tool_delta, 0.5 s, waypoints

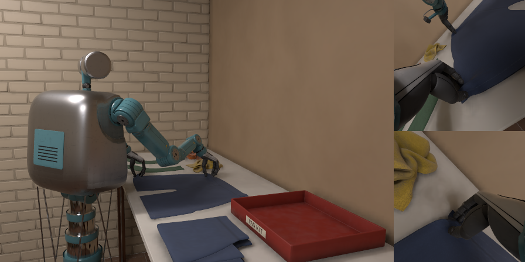R 81 503 1816, 1 100 0, 95 -1 32, 22, tips 15 20 124, 21 56 126, 4 58 125. L -328 503 1801, 0 100 0, -95 0 -32, 15, tips 15 -32 125, 21 -68 125, 4 -56 126. Base. Camera 520, 0 14 99, 100 -1 0

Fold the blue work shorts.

R499499505501500500489t500502500i500490499m500490500 L499501504500500500485t504469487i499519494m500512495 B500500500
